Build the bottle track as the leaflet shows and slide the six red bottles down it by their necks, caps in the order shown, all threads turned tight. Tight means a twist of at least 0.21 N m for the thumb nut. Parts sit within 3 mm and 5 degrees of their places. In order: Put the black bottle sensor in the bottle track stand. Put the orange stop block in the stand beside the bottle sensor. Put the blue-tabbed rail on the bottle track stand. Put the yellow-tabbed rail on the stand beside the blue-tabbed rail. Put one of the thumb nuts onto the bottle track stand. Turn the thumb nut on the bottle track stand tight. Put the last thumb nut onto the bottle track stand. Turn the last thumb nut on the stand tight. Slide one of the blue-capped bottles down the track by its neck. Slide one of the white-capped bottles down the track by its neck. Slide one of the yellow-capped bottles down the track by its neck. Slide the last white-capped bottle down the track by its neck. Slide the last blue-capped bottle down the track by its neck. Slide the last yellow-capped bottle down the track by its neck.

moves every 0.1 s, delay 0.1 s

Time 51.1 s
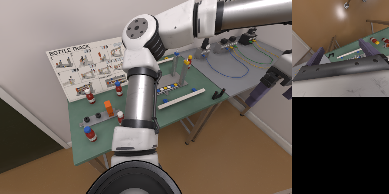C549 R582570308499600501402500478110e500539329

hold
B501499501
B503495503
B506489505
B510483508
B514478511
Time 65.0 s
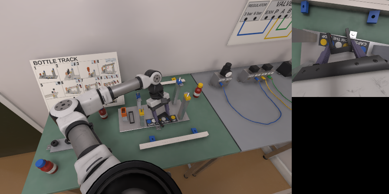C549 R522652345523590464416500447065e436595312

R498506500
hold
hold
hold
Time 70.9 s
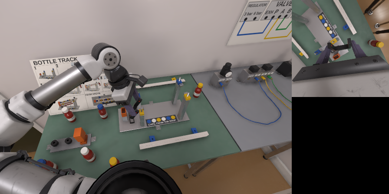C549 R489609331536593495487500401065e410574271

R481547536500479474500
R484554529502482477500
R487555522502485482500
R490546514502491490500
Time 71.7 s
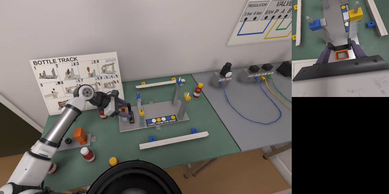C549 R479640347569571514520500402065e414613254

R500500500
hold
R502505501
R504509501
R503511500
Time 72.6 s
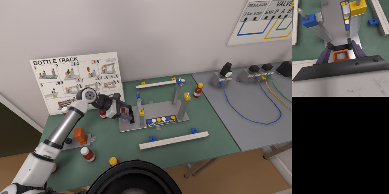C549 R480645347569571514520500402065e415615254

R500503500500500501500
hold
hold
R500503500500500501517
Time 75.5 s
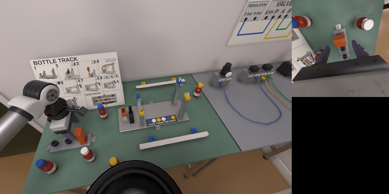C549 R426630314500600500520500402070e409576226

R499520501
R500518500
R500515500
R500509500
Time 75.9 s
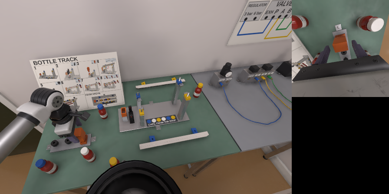C549 R426639315500600500519500402070e409581226

R500504500
hold
R500500500500500501462
hold
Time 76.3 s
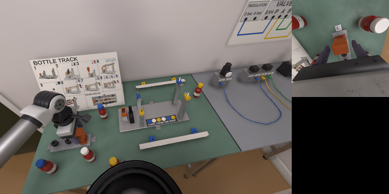C549 R426641315500600500519500402070e409581226

hold
hold
hold
hold
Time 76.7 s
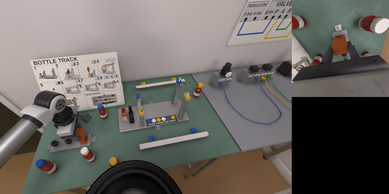C549 R426641315499600500519500402042e409581226

hold
hold
R500490500
R500480500
R501475500e499491502
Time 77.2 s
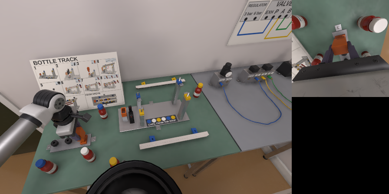C549 R426638315499600500519500402042e409581226

R503478502
R510483505
R518487510
R530487518
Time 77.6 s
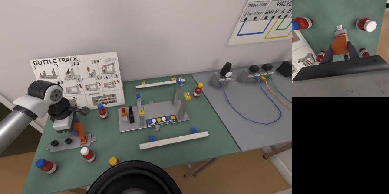C549 R428630316499600500519500402042e409577228

R540485524
R547483528500500499500
R548482530
R548481532
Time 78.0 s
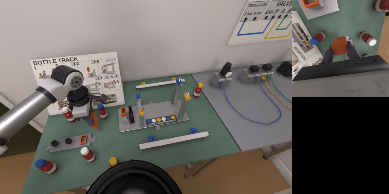C549 R445624326500600500519500402042e407572242

R547482533
R546488533
R544494531
R534499524
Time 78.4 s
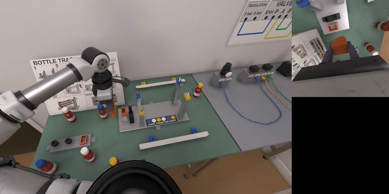C549 R464618340500600500519500402042e409566265

R523502516
R512503507
hold
hold
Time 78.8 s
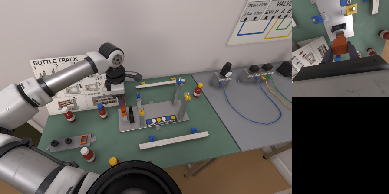C549 R472618346500600500519500402042e413565278

hold
R498505500499500500500
R497510500
R498512500
R500510500
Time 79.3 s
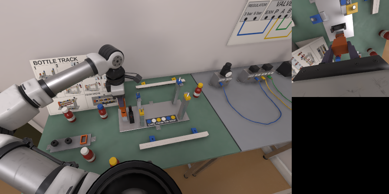C549 R472620346500600500519500402042e413566278

R500506500
hold
R500500500500500500500
hold
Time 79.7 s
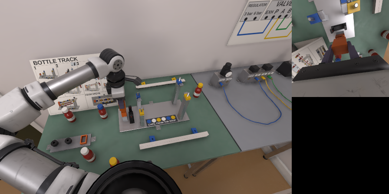C549 R471623346500600500519500402042e413567278

R500501500e500504501
R500506500
R500511500
R500513500
R500512500500500500518
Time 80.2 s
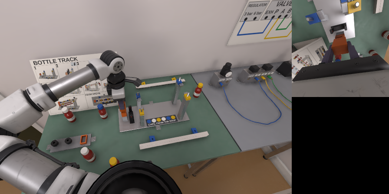C549 R471626346500600500519500402042e412569278

R500508499
hold
hold
hold
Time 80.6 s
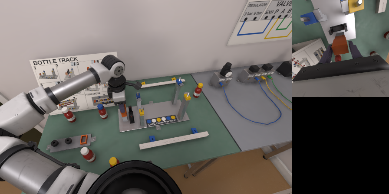C549 R471629346500600500519500402058e412571278

hold
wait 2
R500490500
R501480500
R506476499
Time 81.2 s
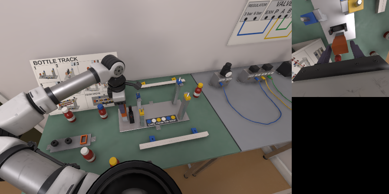C549 R471626346500600500519500402060e412569278

R513479496
R528482491
R542485486500500501500
R553495483499500502500
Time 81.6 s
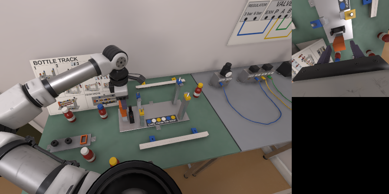C549 R477619344500600500519500402060e414565280

R557506482499500503500
R557518482499500504500
R554525481499500504497
R552530479499499504500e535506547
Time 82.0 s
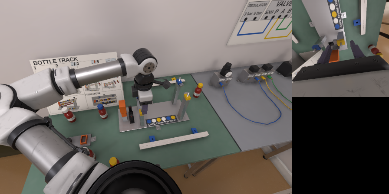C549 R499620337495600499519500402060e423560296

R550531478499499504500
R550531476499500504500
R550529474499500504500
R549527473499500504500
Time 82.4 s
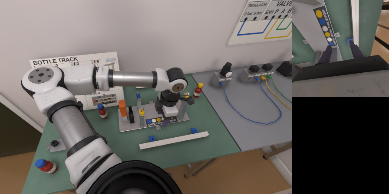C549 R520633328489599498520500402057e439563315

R546524474499500503500
R537518478499500502500
R526512484
R513505492
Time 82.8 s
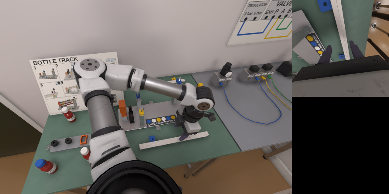C549 R539643318483599496520500402057e461567330

R504501497500500500500
R500500500
hold
R500501501
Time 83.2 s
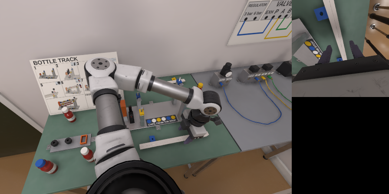C549 R542644316483598496520500402057e465568332

R500508501
R500517502
R500521502
R499521501
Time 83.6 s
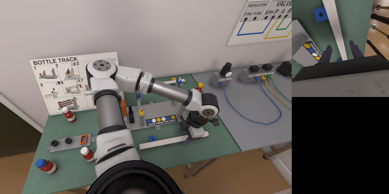C549 R542649316483598496520500402057e466569332

R499519500e502514501
R500516500
R501509500
R500503500
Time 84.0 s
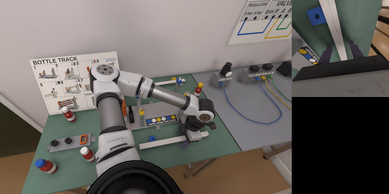C549 R542655317483598496520500402057e466574333

hold
R500500500500500500460
R500500500500500500460
R500500500500500500460
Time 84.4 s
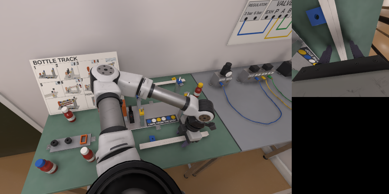C549 R542656317483598496520500402057e466575333

hold
R500500500500500500460
hold
hold
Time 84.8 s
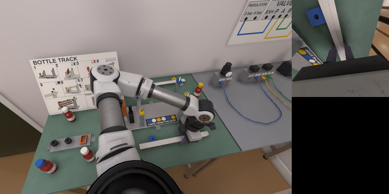C549 R542656317483598496520500402024e466575333

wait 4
R500488501
R500474502500500499500
R499457505501500496500
R498447509501500494500
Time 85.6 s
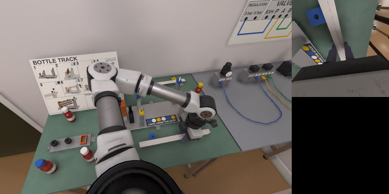C549 R542649317484599497520500402024e465572332

R496441513502500492500
R495440516502500491500
R494441521502500490500
R493443526501500490500e472492482
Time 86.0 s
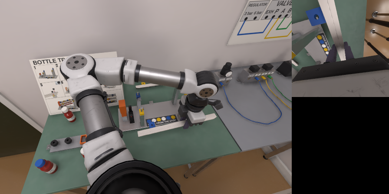C549 R541625323496600500520500402024e454561326

R490447532501500491500
R487452538502500492500
R484463545502500494500
R483476550501500496500
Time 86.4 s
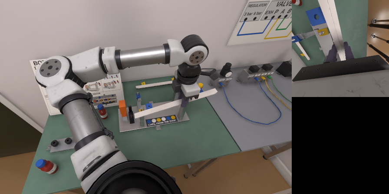C549 R536604336509600502519500402024e444559318

R484493554
R486505553
R491511543
R496510530
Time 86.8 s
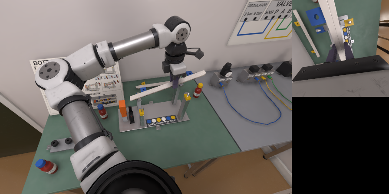C549 R530602358512599501519499402024e443561318

R499506515
R500502505
hold
hold
R494504499
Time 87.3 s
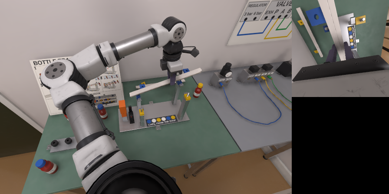C549 R529604363511599502520500402024e445562320

R488508498
R485511498
R487511499
R492511499
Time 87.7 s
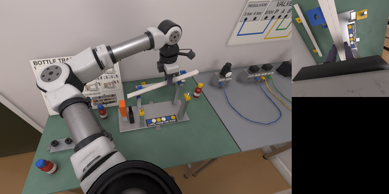C549 R525607363511599502520500402024e442564318

R496510499
R499509500
R500507500
R500507500
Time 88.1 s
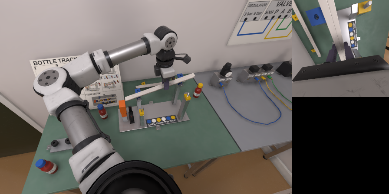C549 R523611362511599502520500402024e439566316

R500506500
R500504500
hold
hold
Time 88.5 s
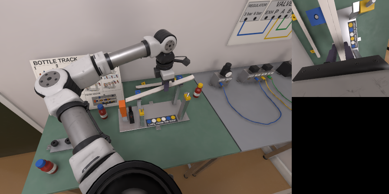C549 R523614362511599502520500402024e439568316

hold
R500503500
R500506500
R500508500
R500507500
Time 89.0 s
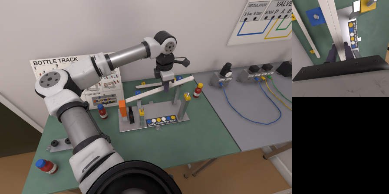C549 R523616362511599502520500402024e439569316

R500505500
hold
hold
R500501500500500500512
hold
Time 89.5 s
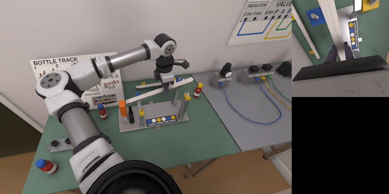C549 R523617363511599502520500402024e439569317

hold
hold
R499495500
R498485500
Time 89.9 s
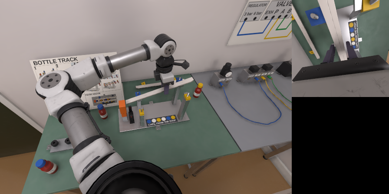C549 R523617362511599502520500402036e439569316

R496477503500494501500
R493476508499484502500
R490482516499474502503
R487490524498466502500e506488502
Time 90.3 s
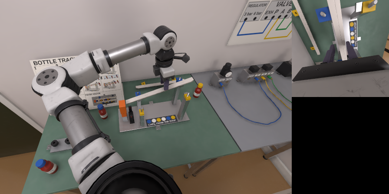C549 R521610364510599503529500404036e440564316

R487499527498462503505e509492505
R490507526497461503500
R493512524497461503500
R495516521497461502500
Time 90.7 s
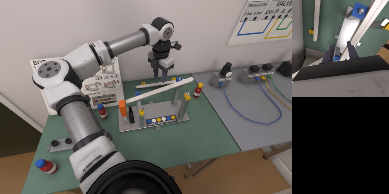C549 R516608374504600504573500431041e443560318

R497517519497461502503
R498518517497461501500
R499518516497461501500
R499519515497461500500
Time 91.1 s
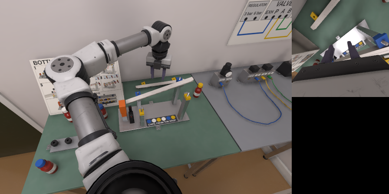C549 R515616383500600499599500487044e449561322

R500519515496460500504
R500519515496460499500
R500519515497461499500
R500519515497461498500
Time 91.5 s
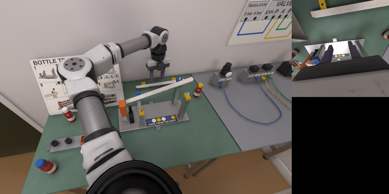C549 R514624389503600495590500543048e453564325

R501518516497461498503e506513505
R502519517498461498500e506516506
R502520519498461497500e505513504
R501520520498461497500e506511504
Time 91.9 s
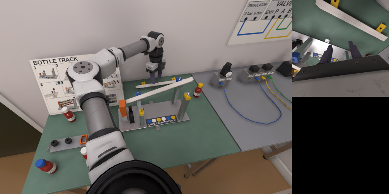C549 R515632396509599494554500584051e456570328

R501521522499461497503
R501521525500461497500
R500520525500464497500
R500516523500471497500
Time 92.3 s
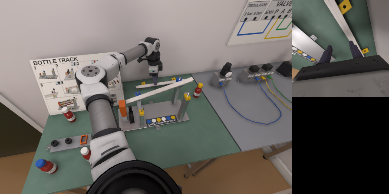C549 R515639404514599499508500600054e458573329

R500512516500481498500
R500505508501491499500
R500501502
hold
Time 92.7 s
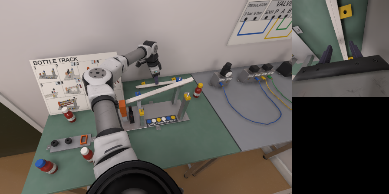C549 R515644411517598503478500598054e461576331

hold
R499508501500501500500
R498517501
R498522501500501500500
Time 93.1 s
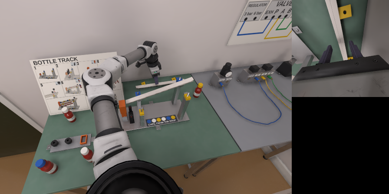C549 R515646411517598504478500598054e461578331

R499521501
R499519500
R500517499
R500510500
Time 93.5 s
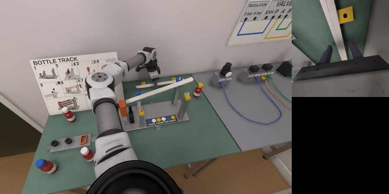C549 R514655411517598504479500598054e462582331

hold
hold
R500500500500500500460
R500500500500500500460
R500500500500500500460
